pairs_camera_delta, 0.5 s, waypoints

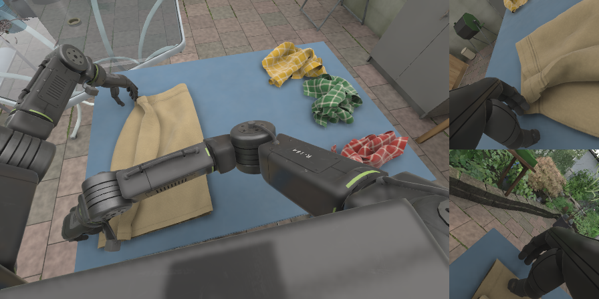R -312 200 472, -9 51 85, -96 18 -21, 31, tips 13 18 105, 17 61 106, 4 61 105, -10 61 102, -23 63 92. L -336 -170 685, -7 55 83, -72 55 -42, 30, tips 12 -18 105, 17 -61 105, 3 -61 106, -10 -61 102, -23 -63 92. Base. Head -12 60. Camera 1330, 0 -50 -87

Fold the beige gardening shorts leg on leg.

R: position x=-12 y=+2 z=-1 rotation rx=+0.0 ry=-0.2 rz=+0.1 grip=+1 index index_x=+0 index_y=+0 index_z=+0 middle middle_x=+0 middle_y=+0 middle_z=+0 ring ring_x=+0 ring_y=+0 ring_z=+0 little little_x=+0 little_y=+0 little_z=+0 | L: position x=-14 y=-2 z=+1 rotation rx=-0.1 ry=+0.2 rz=+0.4 grip=-1 thumb thumb_x=+0 thumb_y=+0 thumb_z=+1 index index_x=+0 index_y=+0 index_z=+0 middle middle_x=+0 middle_y=-1 middle_z=-1 ring ring_x=+0 ring_y=+0 ring_z=+0 little little_x=+0 little_y=+1 little_z=+0 | head pan=-0.2 tilt=-0.1
